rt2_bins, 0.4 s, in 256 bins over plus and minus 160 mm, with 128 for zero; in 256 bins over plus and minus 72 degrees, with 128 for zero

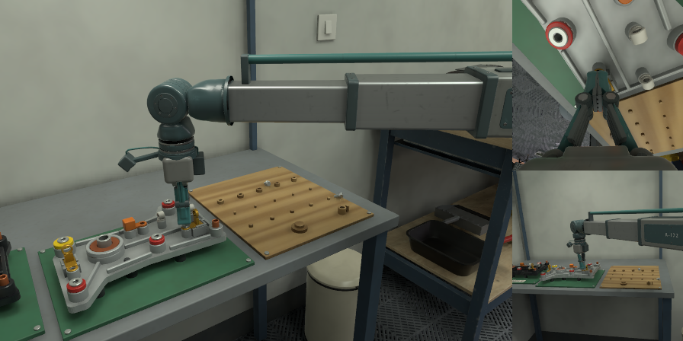R 659 -524 79, 0 0 -100, -42 -91 0, 0. Base. Camera 916 138 464, -50 -78 -38, -84 55 -1

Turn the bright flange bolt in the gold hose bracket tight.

0 128 128 128 129 128 216 255 128 128 128
